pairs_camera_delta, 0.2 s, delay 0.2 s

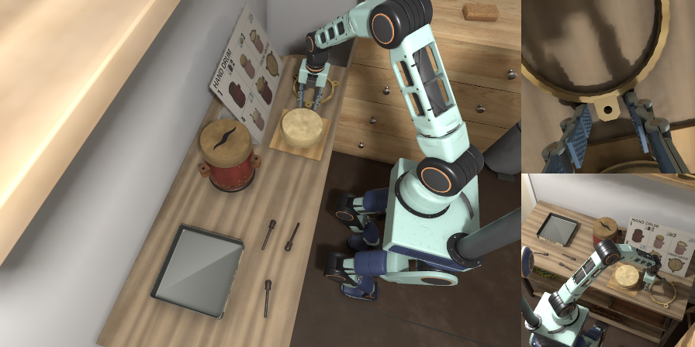R 185 -273 1203, 1 48 88, 96 24 -15, 44. Base. Camera 950, -2 -48 -88

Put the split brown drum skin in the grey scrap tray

position x=+0 y=-5 z=-9 rotation rx=+0.1 ry=+0.0 rz=+0.0 grip=+6 | base forward=+0 left=+0 turn_left=+0.0
